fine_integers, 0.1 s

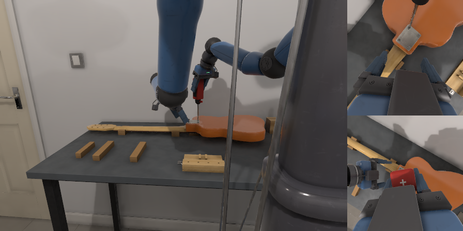R 646 175 241, 37 29 -88, 63 -78 0, 46. L 597 260 101, 23 -44 -87, -88 -47 0, 94. Base. Camera -389 195 391, 96 10 -27, 10 -100 -2
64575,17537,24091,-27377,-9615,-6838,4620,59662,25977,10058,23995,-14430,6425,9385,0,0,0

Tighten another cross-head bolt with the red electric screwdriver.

64555,17520,25013,-27372,-9616,-6862,3632,59610,25977,10042,23996,-14431,6429,9385,10,-5,1
